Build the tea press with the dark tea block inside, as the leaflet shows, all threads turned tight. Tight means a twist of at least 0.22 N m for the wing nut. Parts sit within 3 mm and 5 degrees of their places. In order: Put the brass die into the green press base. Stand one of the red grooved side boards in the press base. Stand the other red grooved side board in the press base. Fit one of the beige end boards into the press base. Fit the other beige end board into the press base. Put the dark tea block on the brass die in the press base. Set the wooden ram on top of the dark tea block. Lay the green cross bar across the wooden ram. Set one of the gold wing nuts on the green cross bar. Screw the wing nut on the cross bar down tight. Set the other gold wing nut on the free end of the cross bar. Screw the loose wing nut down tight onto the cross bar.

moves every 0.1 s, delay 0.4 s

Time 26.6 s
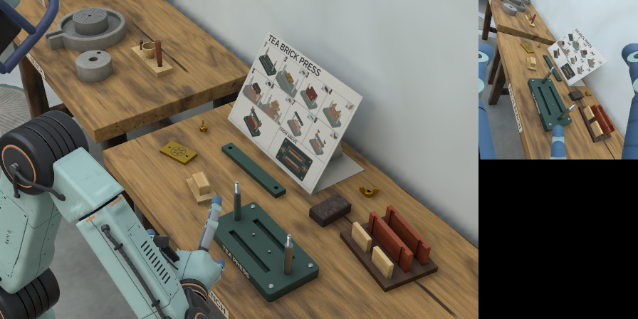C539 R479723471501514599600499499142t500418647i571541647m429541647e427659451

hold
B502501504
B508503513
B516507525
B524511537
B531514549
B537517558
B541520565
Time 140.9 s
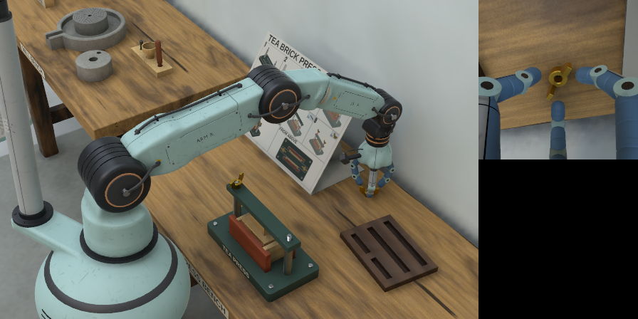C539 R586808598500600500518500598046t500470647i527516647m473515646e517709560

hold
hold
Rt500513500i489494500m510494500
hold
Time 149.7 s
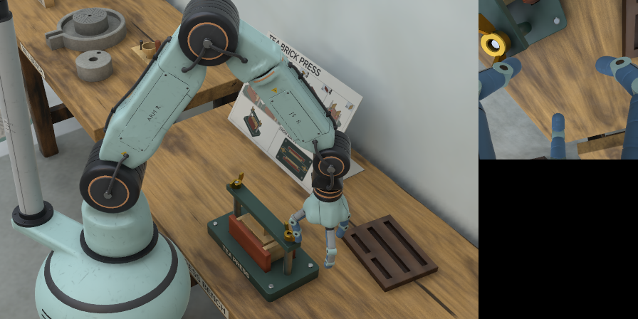C539 R542773511500600501593500462091t500448647i547527647m453527647e485644517

R497500520t500495500
R504500521
R511500517
R517500512t500498500
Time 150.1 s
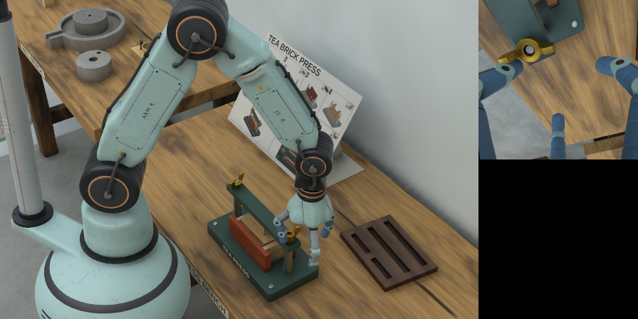C539 R534773514500600500593500463091t500448647i547527647m453527647e481642520

R520501504
R521501497t500501500
R518500489t500503500
R513500484t500504500
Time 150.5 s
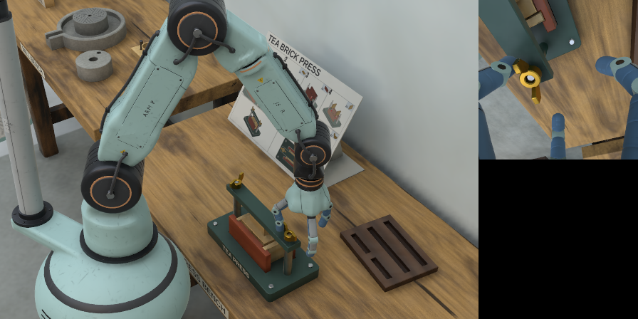C539 R537773522500600500593500463095t500443647i547527647m453527647e483644523

R505500480t500505500
R498500479t500506500
R490500483
R484500487t500503500
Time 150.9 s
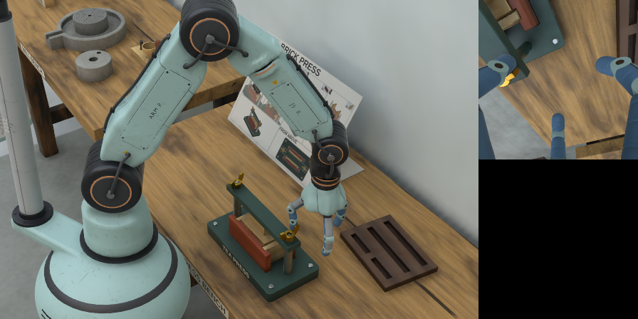C539 R544773521500600500593501463096t500441646i547527647m453527647e487646522

R480500494
R479501501t500499500
R481501509t500497500
R486500515t500496500
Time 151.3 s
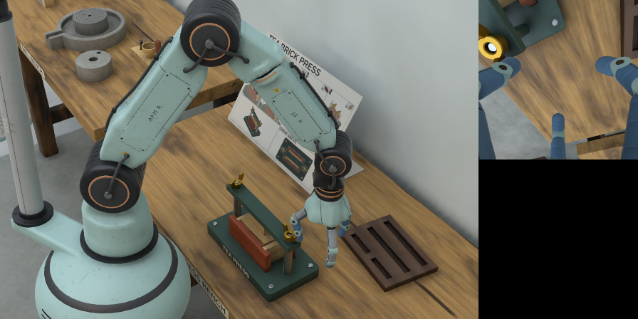C539 R543774512500600501593500462092t500447646i547527647m453527647e486645518

R493500519t500495500
R500500521
R508500518t500496500
R515500515500500500500t500497500
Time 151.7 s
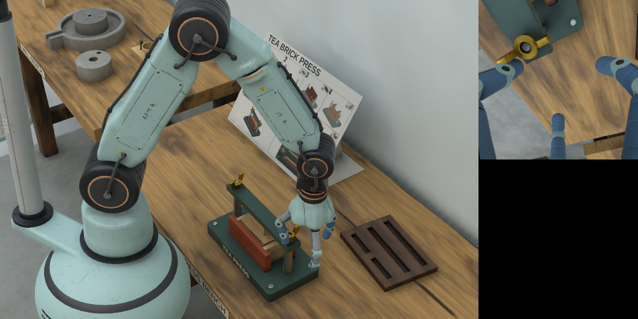C539 R535774514500600500593500462091t500449646i547527647m453527647e481642519

R519501508
R521501501
R519500492t500502501
R516500487t500504501
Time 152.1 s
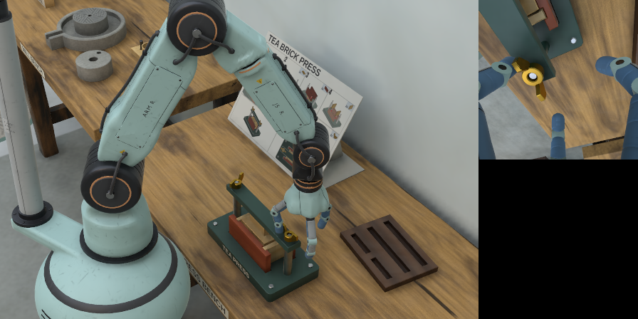C539 R536774522500600500593500463094t500444646i547527647m453527647e483643523

R509500491
R503500497t500506500
hold
Rt500505500
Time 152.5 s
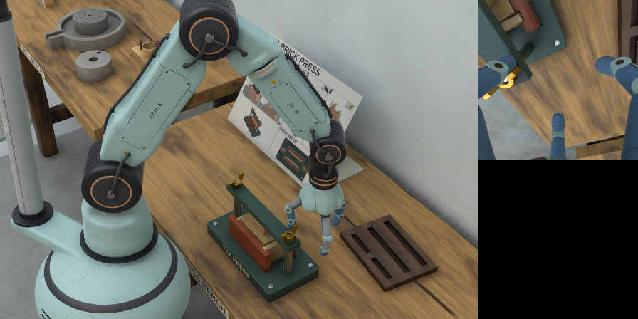C539 R544774521500600500593500463097t500440647i547527647m453527647e488646521

R500500498t500504500
R499500488500503500500
R498500479500505500500t500503499
R493500479t500502499
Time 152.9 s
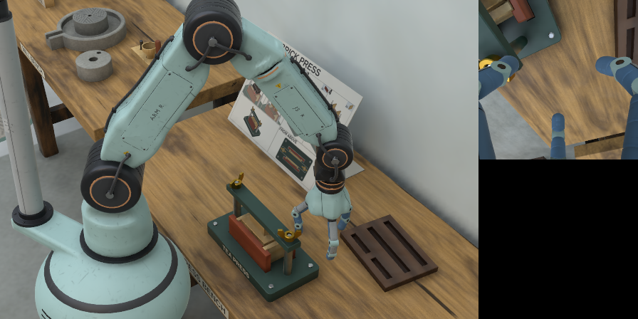C539 R546774519500600500593500463094t500444647i547527647m453527647e488646521

R487500484499501500500
R481500491t500499500
R479500498t500498500
R481500506t500497500
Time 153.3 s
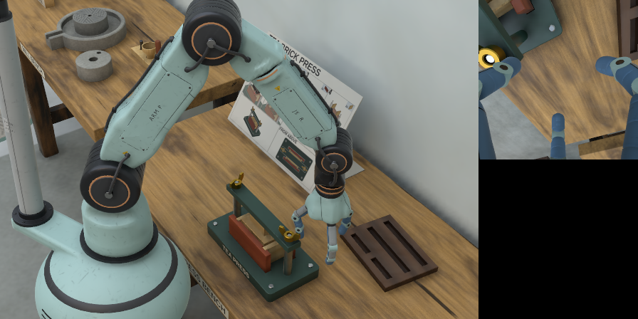C539 R545774515500600500591500459092t500447647i547527647m453527647e488646519

R484500512t500496500
R489500517t500495501
R496501520
R505501520t500496500
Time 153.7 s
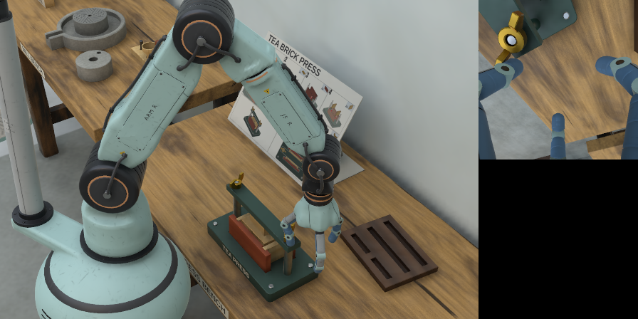C539 R538774510500600500591499458091t500449646i547527647m453527647e484644517

R512500517
R517500511
R520500505
R521500496t500502500
